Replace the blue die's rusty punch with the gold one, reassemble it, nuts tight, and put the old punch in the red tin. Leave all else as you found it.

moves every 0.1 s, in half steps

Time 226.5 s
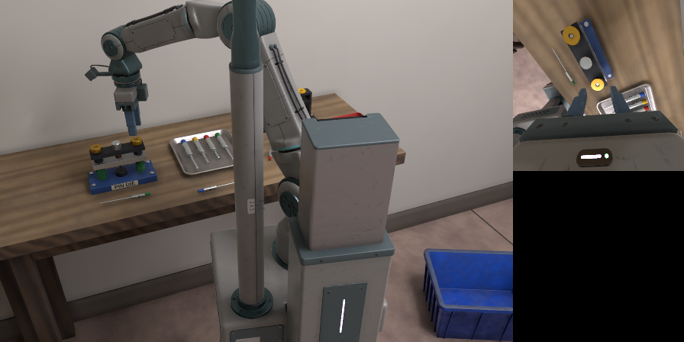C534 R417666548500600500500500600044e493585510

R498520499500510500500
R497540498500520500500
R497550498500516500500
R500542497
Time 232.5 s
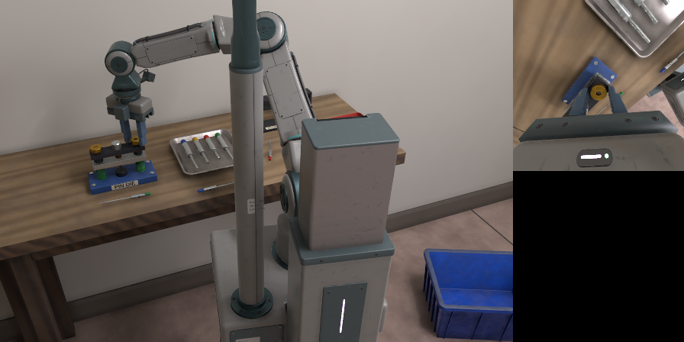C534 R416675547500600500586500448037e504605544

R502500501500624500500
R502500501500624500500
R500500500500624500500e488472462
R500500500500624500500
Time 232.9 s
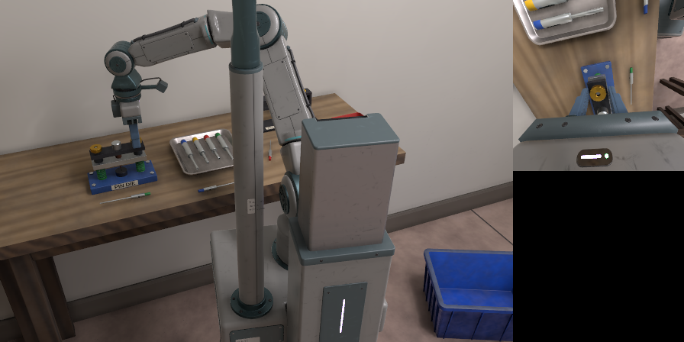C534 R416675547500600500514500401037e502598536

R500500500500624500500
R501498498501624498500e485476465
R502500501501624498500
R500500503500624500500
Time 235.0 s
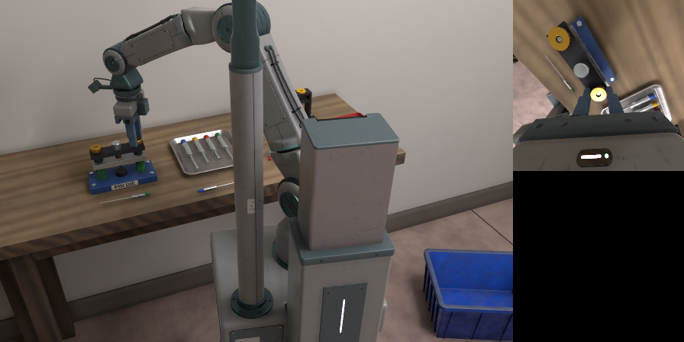C534 R416675547500600500510500600029e491586511

R503500500500412500500
R503500500500382500500e514506525
R503500500500374500500
R502500501500374500500
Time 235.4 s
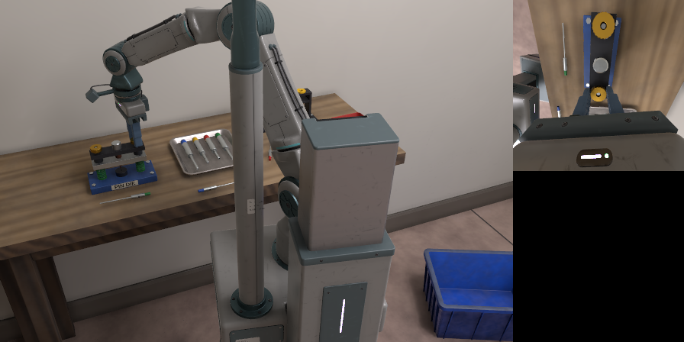C534 R416675547500600500441500581029e493587515

R502500501498374499500
R502500501498374499500e514510532
R500500500498374499500
R500500500498376499500
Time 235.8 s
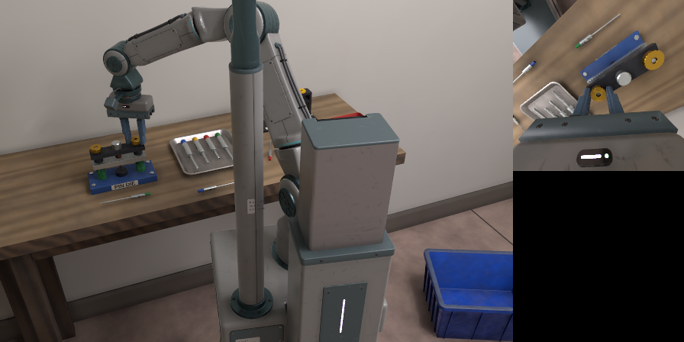C534 R417675547500600500400500505029e496589520

R500500500498376499500
R500500500498376499500e515518538
R500500500498374499500
R500500500499374502500
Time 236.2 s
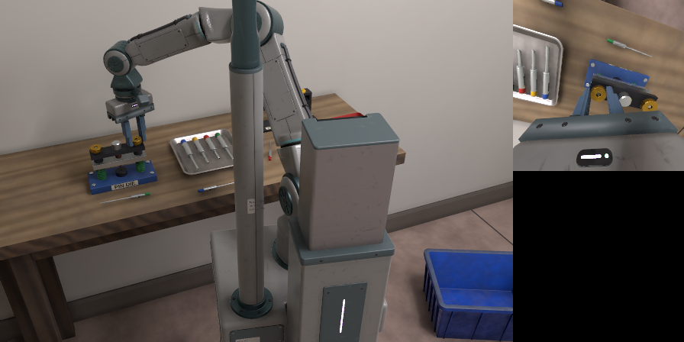C534 R417675547500600500433500425029e499592527

R500500500499376502500
R500500500497376500500e515526542
R498500499498376499500
R498500499497376500500e512534545
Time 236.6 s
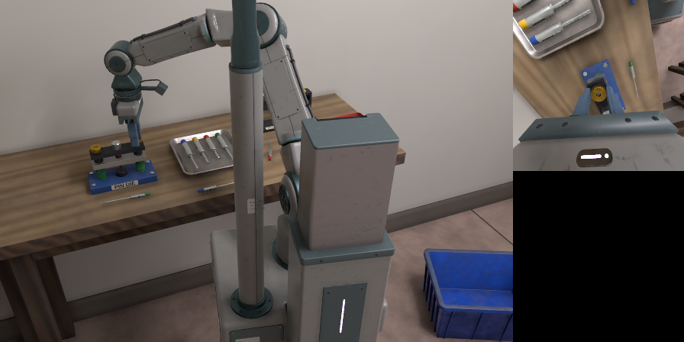C534 R417675548500600501516500401029e502597535

R498500499497376500500
R498500499497374500500
R498500499498374499500e509540543
R498500499498376499500
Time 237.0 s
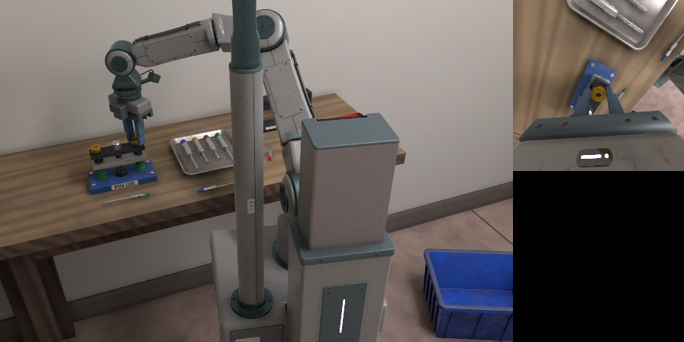C534 R417675548500600501587500451029e504604543

R498500499497376500500
R498500499497376500500e504544537
R500500497500378500500
R500500497500416500500
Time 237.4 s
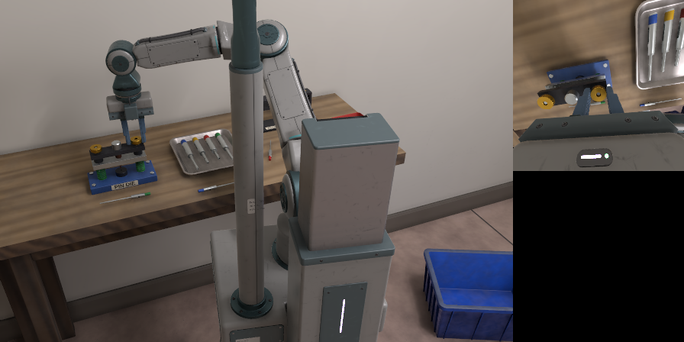C534 R417675548500600500594500535029e505612551

R500500497500462500500
hold
hold
R500500497498502499510
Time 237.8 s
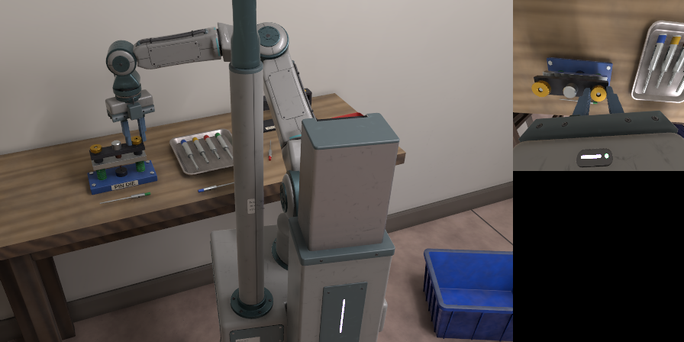C534 R417675548500600501586500551029e505613552

R500500497498502499508
R500500500500504500500
R502502501500540500500e502490494
R502502501500588500500
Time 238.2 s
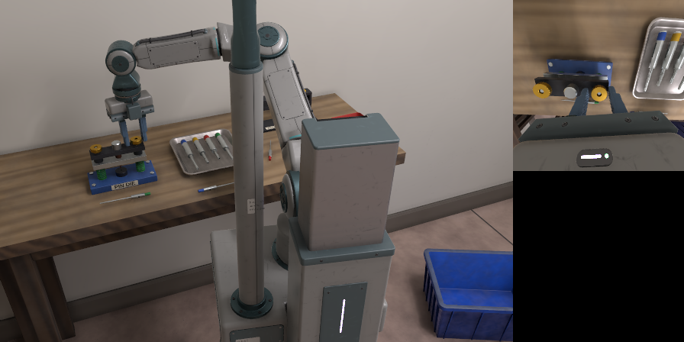C534 R417675548500600500591500541037e505613551

R501500498500616500500e498462472
R501498498500624500500
R500500500500624500500
R500500500500624500500e492464463
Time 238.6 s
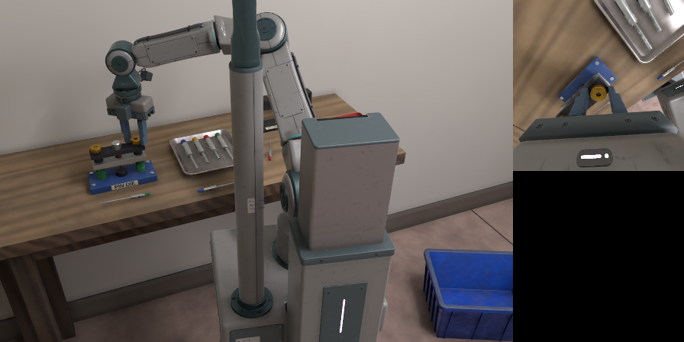C534 R417675547500600500591500458037e504604544

R500498500503624500500
R502498501501624498500e490468461
R500498500500624500500
R500502500500626500500
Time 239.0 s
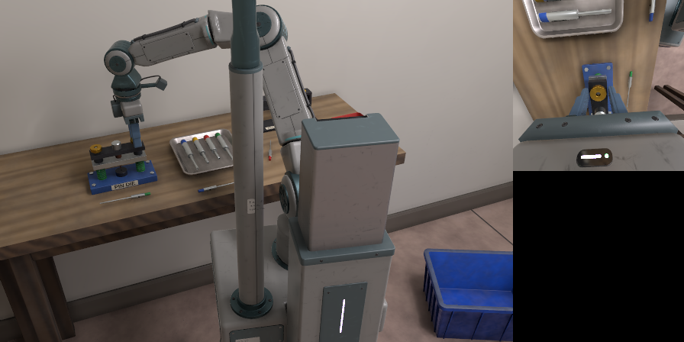C534 R417675548500600500525500403037e502598536

R501500498502624501500e488474462
R501500498501624498500
R502500501500624500500
R499498502500624500500
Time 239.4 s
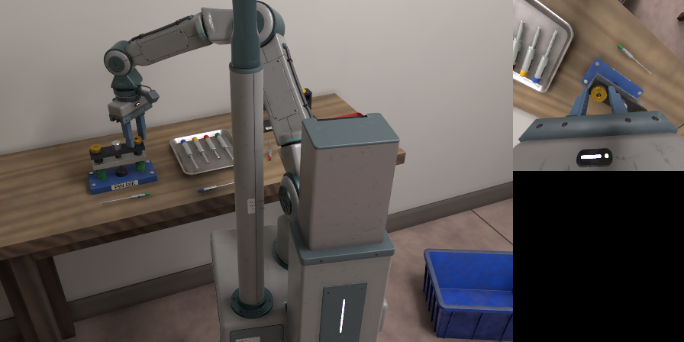C534 R417675547500600500440500420037e499592528

R500498500502624501500e486484468
R500500500501624498500
R501500498500624500500
R500500500502624501500
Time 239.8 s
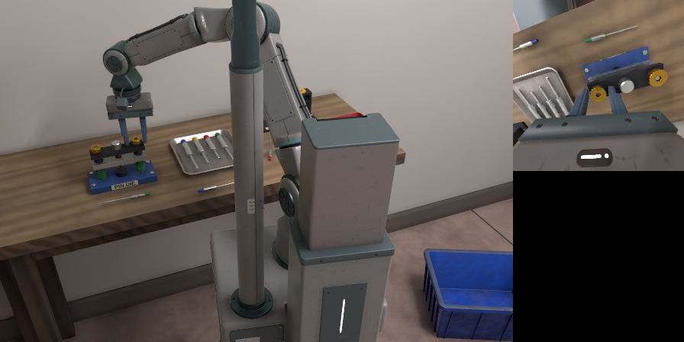C534 R416675547500600500400500496037e496589521

R502498501503624500500
R500500500500624500500e486492478
R500500500500624500500
R502500501500626500500
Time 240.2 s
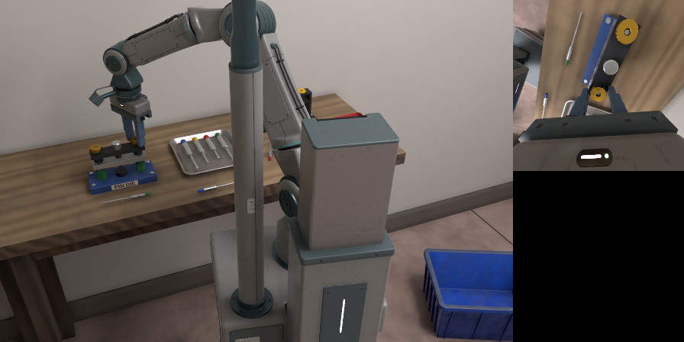C534 R417675548500600500434500575037e493587516

R498500499503624500500
R500498500503620500500
R501500498500584500500
R500500500500538500463
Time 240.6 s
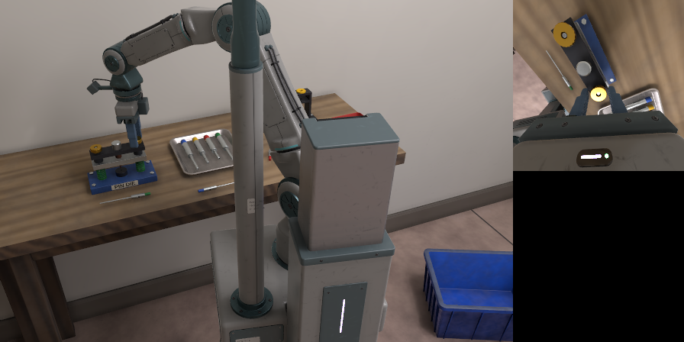C534 R416675547500600500506500600037e490586511

hold
hold
hold
R500500500500496500500
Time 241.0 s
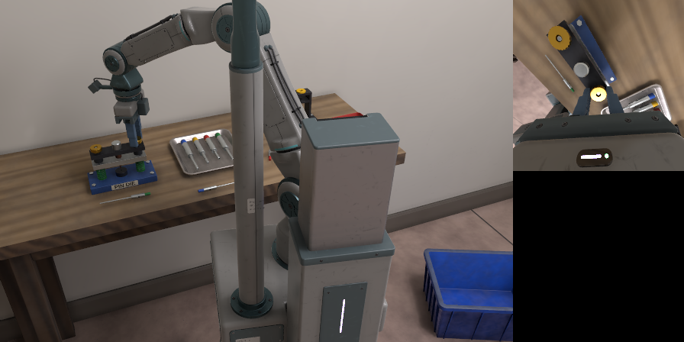C534 R416675547500600500510500599029e490586511

R500500500500460500500e508502513
R500500500500412500500
R500500500500384500500
R500500500499376502500
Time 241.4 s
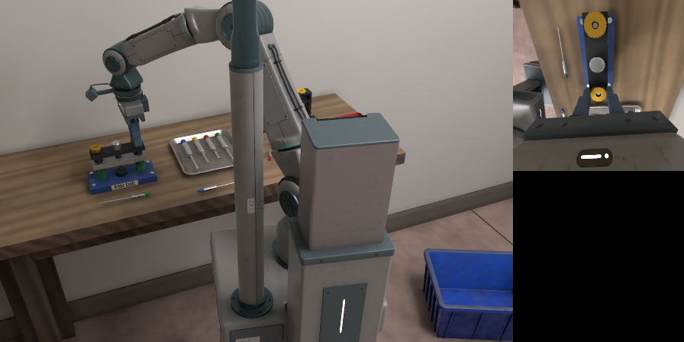C534 R416675547500600500450500587029e492587514

R500500500497376500500
R500500500498376499500e515510530
R500500500498376499500
R500500500498376499500
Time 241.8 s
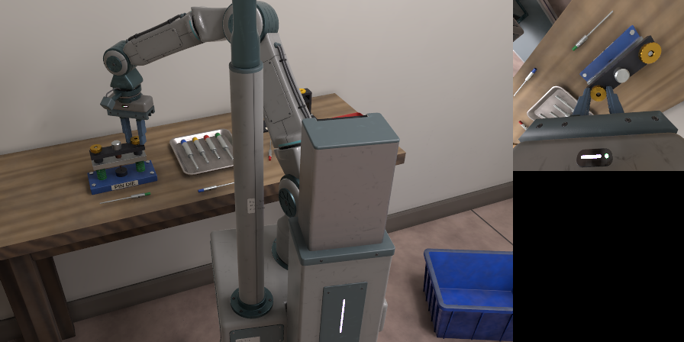C534 R417675547500600501401500516029e495588519

R500500500498376499500
R500500500498374499500e515516535
R500500500498374499500
R500500500498376499500
